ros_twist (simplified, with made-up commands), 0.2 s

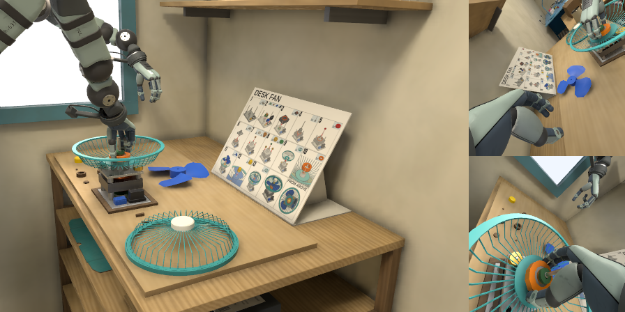R 439 -77 125, 0 0 -100, 68 73 0, 50, tips 12 7 105, 20 70 105, 6 68 106, -8 33 55. L 621 203 213, 0 0 -100, -49 87 0, 29, tips 12 -18 105, 20 -60 105, 5 -60 106, -8 -34 56. Base. Camera 118 -1154 469, 50 81 -30, 86 -52 4

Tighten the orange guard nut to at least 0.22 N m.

right_twist: {linear: {x: -0.001, y: 0.003, z: -0.003}, angular: {x: 0.03, y: 0.02, z: -1.85}}
right_gripper: {position: 0.032}
right_thumb: {thumb_x: 0.003, thumb_y: 0.058, thumb_z: 0.000}
right_index: {index_x: -0.005, index_y: -0.033, index_z: 0.000}
right_middle: {middle_x: 0.001, middle_y: -0.016, middle_z: -0.003}
right_ring: {ring_x: 0.000, ring_y: 0.005, ring_z: -0.011}
left_twist: {linear: {x: 0.000, y: 0.005, z: -0.002}, angular: {x: 0.00, y: 0.00, z: 0.00}}
left_gripper: {position: 0.029}
left_thumb: {thumb_x: 0.000, thumb_y: 0.000, thumb_z: 0.000}
left_index: {index_x: 0.000, index_y: 0.000, index_z: 0.000}
left_middle: {middle_x: 0.000, middle_y: 0.000, middle_z: 0.000}
left_ring: {ring_x: 0.000, ring_y: 0.000, ring_z: 0.000}
cmd_vel: {linear: {x: 0.000, y: 0.000}, angular: {z: 0.00}}
